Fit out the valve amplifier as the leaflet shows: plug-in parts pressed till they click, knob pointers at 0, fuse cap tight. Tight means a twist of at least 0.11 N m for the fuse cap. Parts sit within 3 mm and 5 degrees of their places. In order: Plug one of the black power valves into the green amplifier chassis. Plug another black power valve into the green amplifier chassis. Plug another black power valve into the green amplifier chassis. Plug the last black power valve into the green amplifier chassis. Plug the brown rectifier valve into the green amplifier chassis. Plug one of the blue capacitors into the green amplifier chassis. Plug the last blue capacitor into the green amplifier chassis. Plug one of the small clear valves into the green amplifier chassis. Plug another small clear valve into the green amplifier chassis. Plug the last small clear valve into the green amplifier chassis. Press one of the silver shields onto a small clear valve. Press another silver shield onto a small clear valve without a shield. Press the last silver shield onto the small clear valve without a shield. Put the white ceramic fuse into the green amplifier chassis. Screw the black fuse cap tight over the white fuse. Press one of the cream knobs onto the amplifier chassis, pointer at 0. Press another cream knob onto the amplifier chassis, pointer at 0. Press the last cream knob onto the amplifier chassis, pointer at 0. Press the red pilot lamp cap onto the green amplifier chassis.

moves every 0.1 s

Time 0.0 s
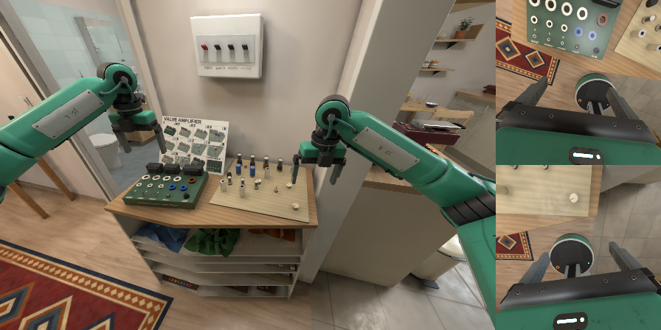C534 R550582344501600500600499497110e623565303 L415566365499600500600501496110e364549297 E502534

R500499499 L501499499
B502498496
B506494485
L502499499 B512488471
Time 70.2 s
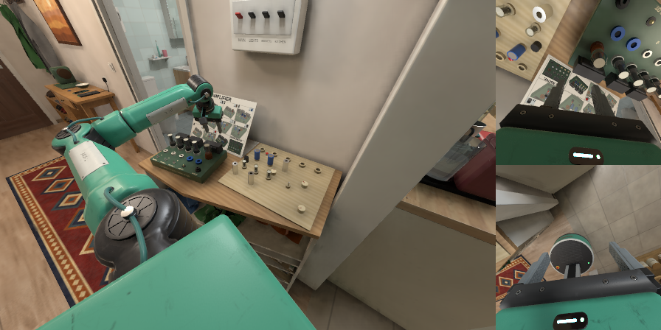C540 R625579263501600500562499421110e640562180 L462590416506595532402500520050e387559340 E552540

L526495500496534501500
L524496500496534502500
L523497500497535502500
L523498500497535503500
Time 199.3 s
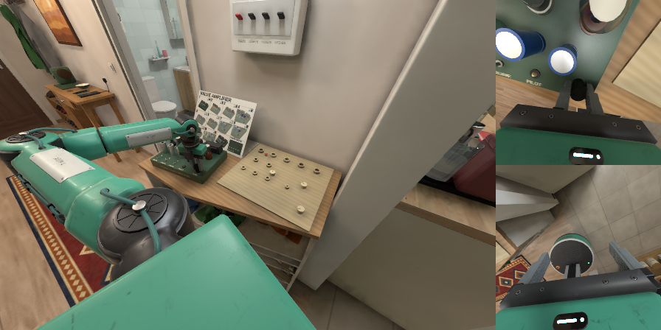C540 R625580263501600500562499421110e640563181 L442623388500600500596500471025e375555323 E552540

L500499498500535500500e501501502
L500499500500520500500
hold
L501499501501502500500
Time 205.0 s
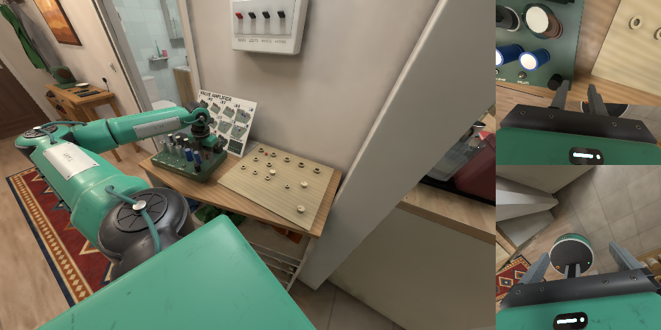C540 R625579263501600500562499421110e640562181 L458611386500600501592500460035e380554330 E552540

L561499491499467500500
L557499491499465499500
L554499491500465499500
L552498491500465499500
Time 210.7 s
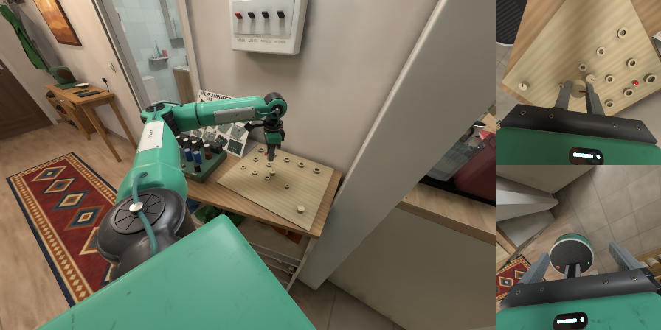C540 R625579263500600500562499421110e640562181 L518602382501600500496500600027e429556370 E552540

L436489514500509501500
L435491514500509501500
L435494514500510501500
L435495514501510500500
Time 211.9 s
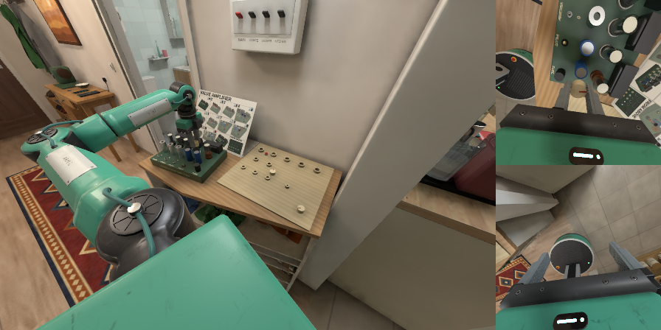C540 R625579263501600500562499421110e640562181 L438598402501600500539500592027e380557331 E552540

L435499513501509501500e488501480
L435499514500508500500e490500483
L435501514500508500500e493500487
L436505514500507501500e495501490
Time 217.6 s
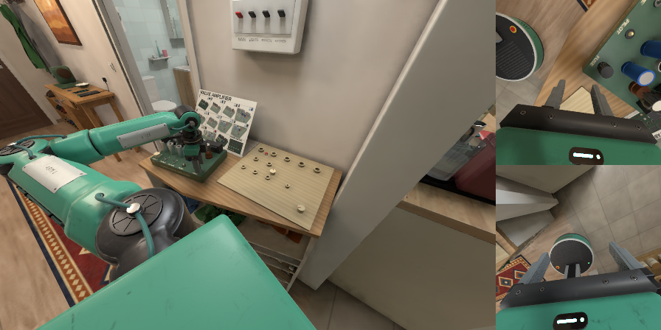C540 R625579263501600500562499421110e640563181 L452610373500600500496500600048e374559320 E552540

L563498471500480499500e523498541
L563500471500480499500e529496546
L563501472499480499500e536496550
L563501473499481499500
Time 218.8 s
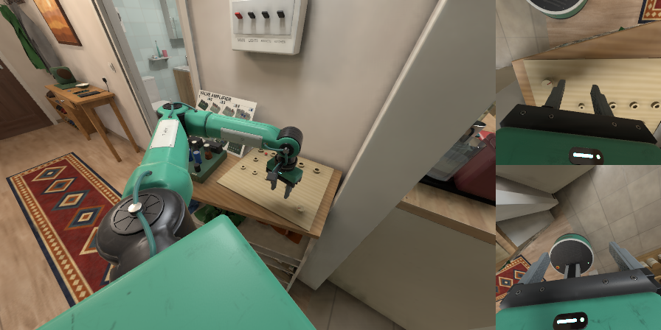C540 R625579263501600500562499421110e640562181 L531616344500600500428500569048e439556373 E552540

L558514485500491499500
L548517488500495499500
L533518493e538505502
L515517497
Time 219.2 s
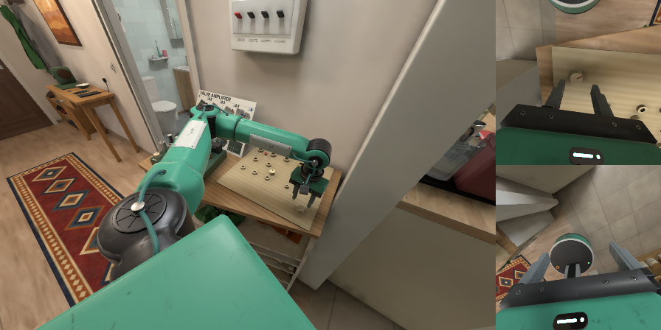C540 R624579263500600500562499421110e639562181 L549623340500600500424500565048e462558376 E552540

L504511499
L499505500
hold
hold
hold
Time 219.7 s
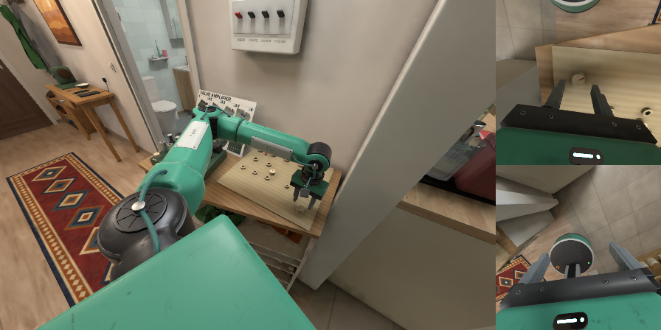C540 R625579263501600500562499421110e640562181 L549625340500600500424500565048e463559376 E552540

L499504499
L499510499
L499516499
L500520499
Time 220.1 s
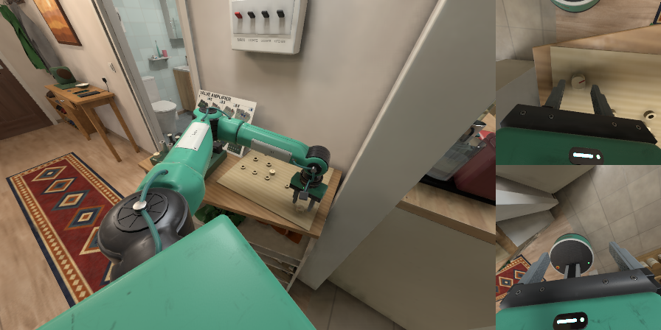C540 R625579263501600500562499421110e640562181 L549629340500600500424500565048e464561376 E552540

L500517498
L500511499
L499505499
L499503499
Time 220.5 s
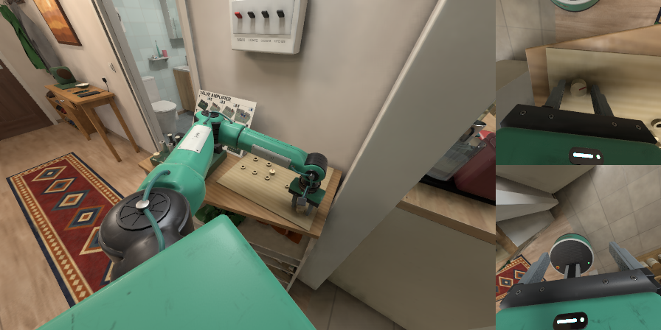C540 R625579263500600500562499421110e640562181 L549635340500600500424500565048e464563376 E552540

hold
hold
L500499499500499500460
L500499499500499500460
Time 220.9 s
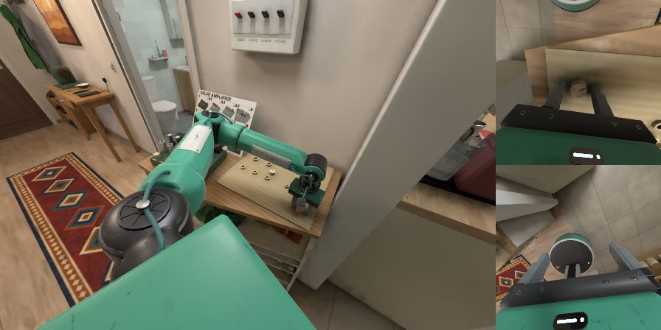C540 R625579263501600500562499421110e640562181 L549635340500600500424500565042e464563376 E552540

L499499499500500500460
L499499500500500500490
L499498500500500500490
L499493499500500500490
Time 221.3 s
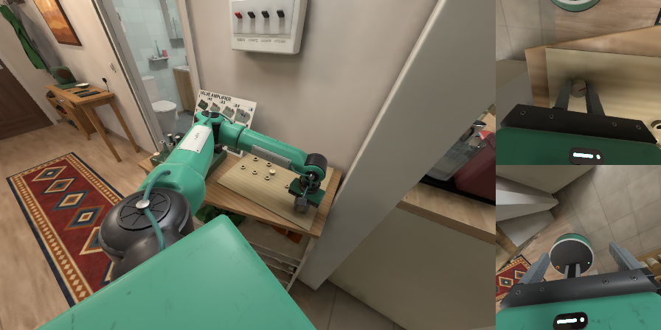C540 R625579263501600500562499421110e640562181 L549635340500600500423500564027e464563376 E552540

L499487499
L500479499
L500474499
L500476499
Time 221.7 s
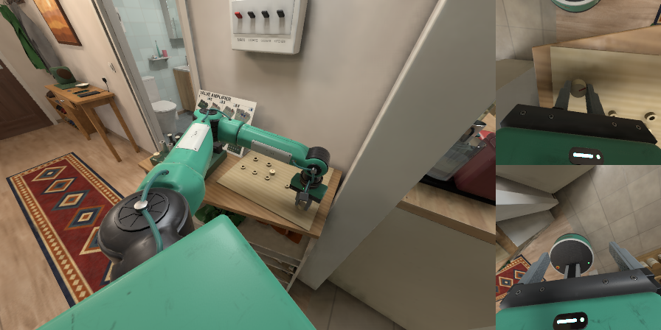C540 R625579263500600500562499421110e640562181 L549627340500600500424501564027e464561376 E552540

L499483499
L499491499
hold
hold
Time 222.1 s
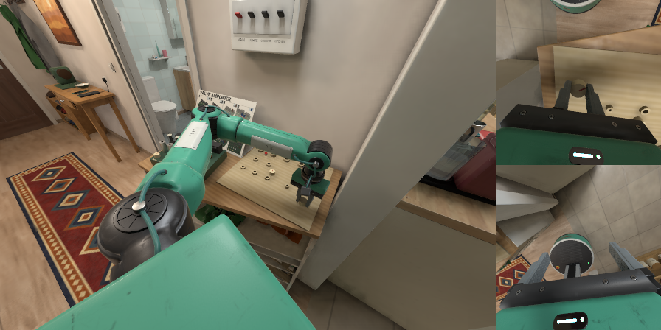C540 R625579263500600500562499421110e640562181 L549623340500600500424500564027e463559376 E552540

hold
hold
L497492500
L492485502500501500500
L479477508500504500500e478488500
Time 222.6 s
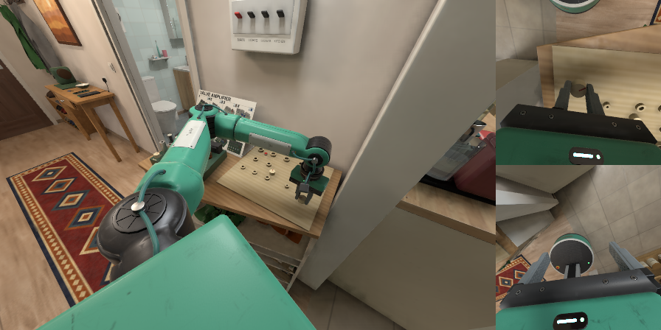C540 R625579263500600500562499421110e640562181 L547619341500600500424500565027e461558376 E552540

L465474514500507500500
L452474520501512500500
L444478523500516500500
L441482525500519501500
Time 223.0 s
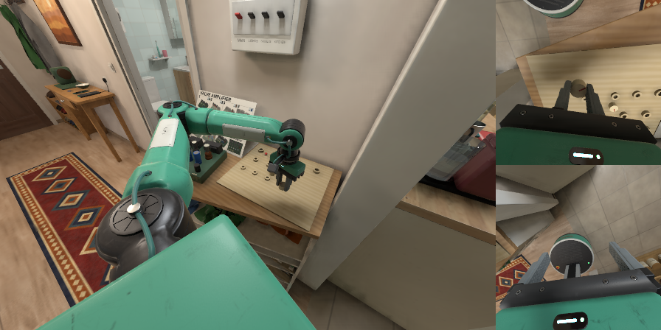C540 R625579263500600500562499421110e640563181 L527610350501600500438501578027e440555373 E552540

L440486525500521501500
L440489526501523501500
L440490525500524501500
L439492525500526501500
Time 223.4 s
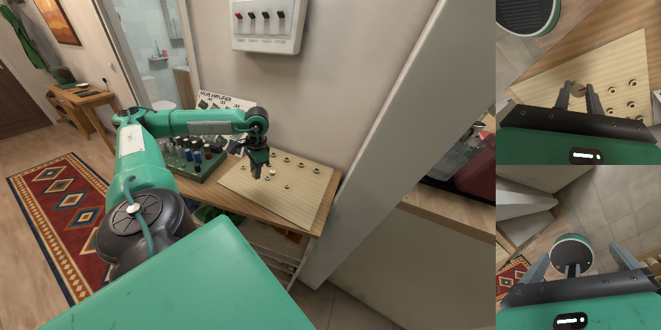C540 R625579263500600500562499421110e640563181 L503605361500600500467501594027e412555362 E552540

L439494525501527500500
L439496526501528500500e452506460
Re500502501 L439496526501528501500e459509461
L440497525500528501500e465509462
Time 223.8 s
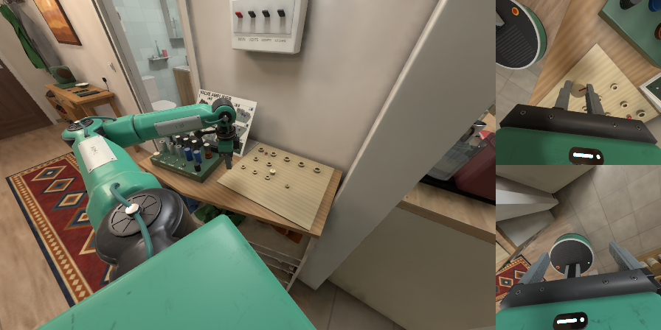C540 R625578263500600500562499421110e640562181 L478603372501600500507500600027e391557345 E552540

L440498525500529501500e470506464
L439499525501529501500e474504465
L439499525501528501500e478503468
L440499525501527500500e483503472
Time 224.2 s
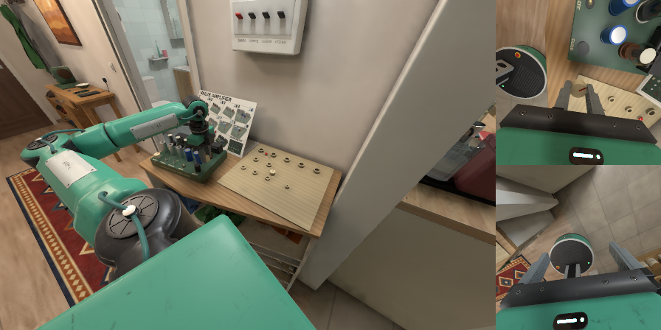C540 R625579263501600500562499421110e640562181 L453604383501600500545500589027e379560329 E552540

L440499525500527501500e485504475
L440499525501526501500e490503481
L440499525501524501500e492501484
L440500525501523500500e495500489
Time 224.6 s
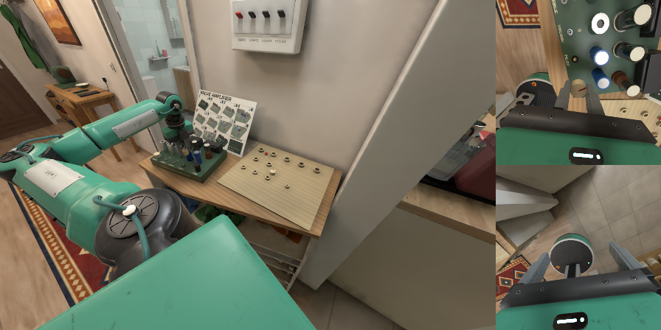C540 R625579263501600500562499421110e640562181 L427604394501600500574500567027e374561320 E552540

L440500525501521500500e497500493
L441504525501519501500e498498496
L445507524501516501500e500497501
L455510520500510501500e502500504
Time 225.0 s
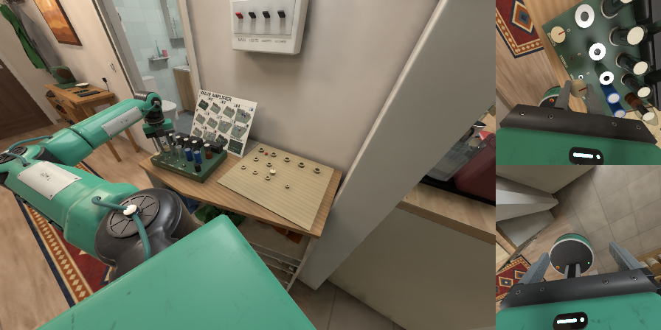C540 R625579263501600500562499421110e641562181 L404606405501600500588499547027e373561317 E552540

L467513514
L483514508501501501500
L494513502
L500506500
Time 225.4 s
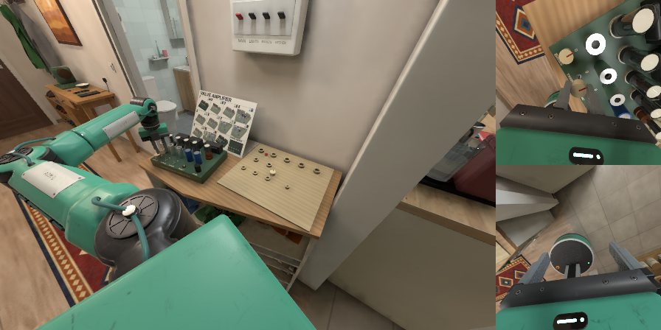C540 R625580263501600500562499421110e640563180 L397613408500600500589500545027e373562318 E552540

L501502499
L501499499
hold
hold
hold
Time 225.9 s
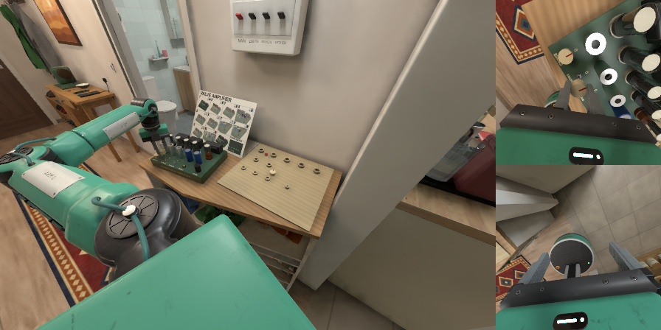C540 R625579263501600500562499421110e640563181 L397614408500600500589500545027e373562318 E552540

L500505499
L500512499
L500515499
L500513499
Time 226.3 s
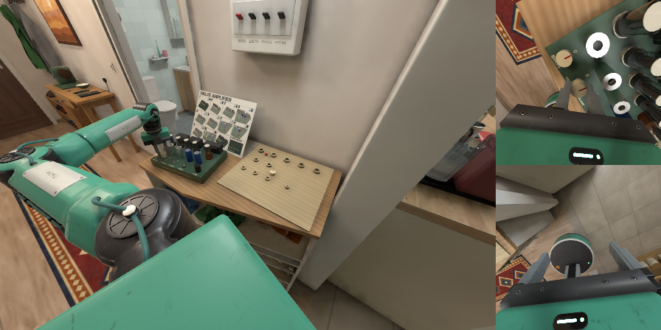C540 R625579263501600500562499421110e640563181 L397619408500600500589500545027e373562318 E552540

L500510499
L500508499e501505502
L500507499
L500508498
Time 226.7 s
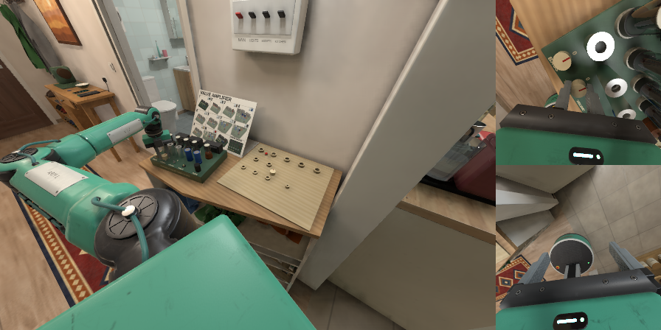C540 R625579263501600500562499421110e640562181 L397622408500600500589500545027e373563318 E552540

L500508498
L500507499
L500504499
hold
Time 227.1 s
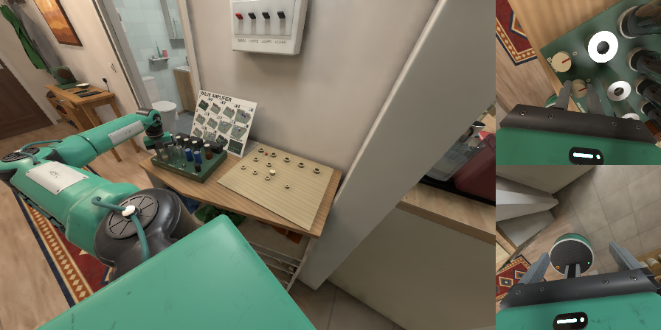C540 R625579263500600500562500421110e640562181 L397624409500600500589500545027e373563319 E552540

hold
L500501499
L500498499
L500497499
hold
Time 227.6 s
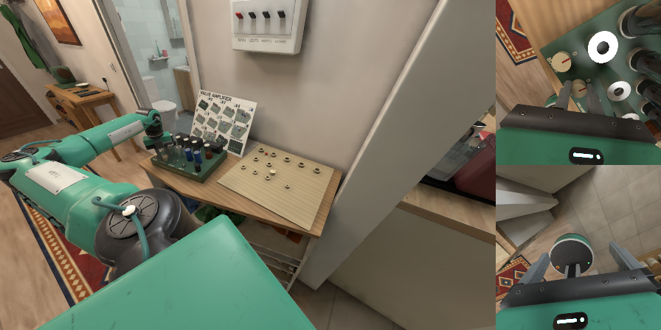C540 R625579263501600500562499421110e640562181 L397623408500600500589500545027e373562318 E552540

hold
L500498499
L500499499
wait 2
L500499499500500500515
L500499499500500500510
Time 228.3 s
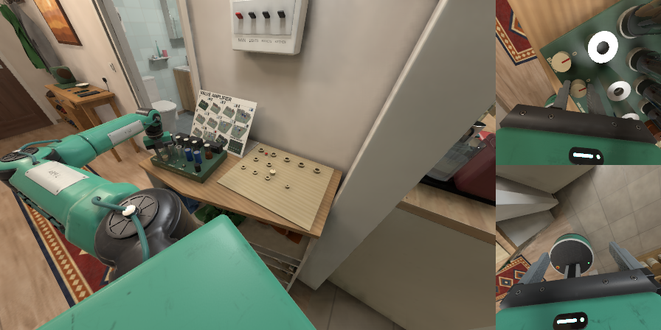C540 R625579263501600500562499421110e641562181 L397624408500600500589500545041e373562318 E552540

hold
L500499498
L500495498
L500488498
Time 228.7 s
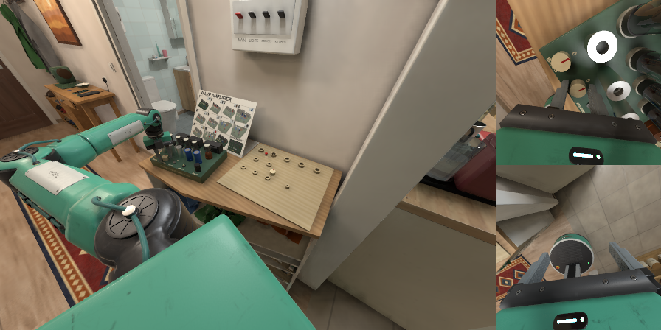C540 R625579263501600500562499421110e640562181 L397623408500600500589500545037e373562318 E552540

L501476498e500499500
L503462498e501497503
L513454498e502497504
L530455496500501500500
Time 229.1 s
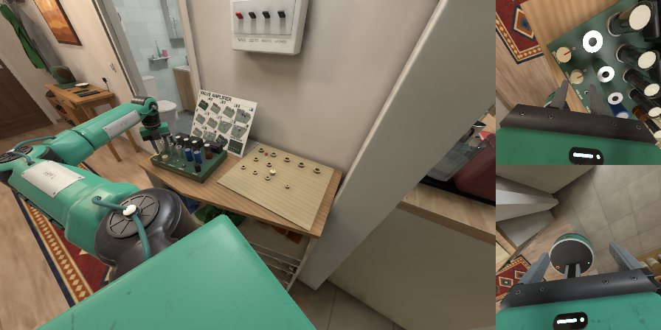C540 R625579263501600500562499421110e641562181 L400610408500600500589500545037e373561318 E552540

L547463494500503500500
L557474493500504500500
L562485492500505500511e512500522
L563494492500506500500
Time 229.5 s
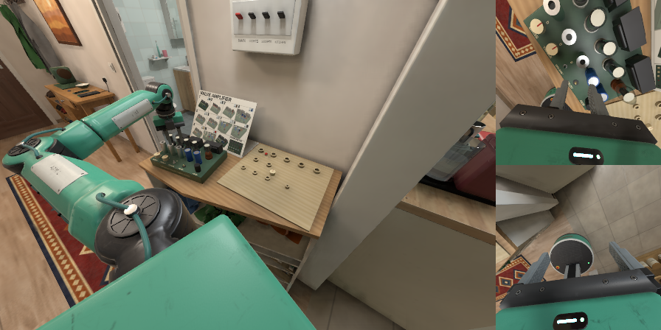C540 R625579263501600500562499421110e640563181 L422599406500600500591500541043e376560325 E552540

L564498492500506499500
L564499492499506499500
L564498492500507500500e523499532
L565498492500507500500
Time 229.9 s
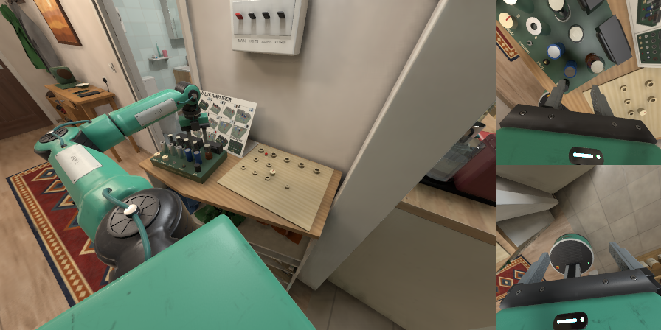C540 R625579263501600500562499421110e640563181 L448598403500600500595500532048e384559336 E552540

L565499492500507499500
L564500492500507499500
L563501491500507500500
L564503491500507500500
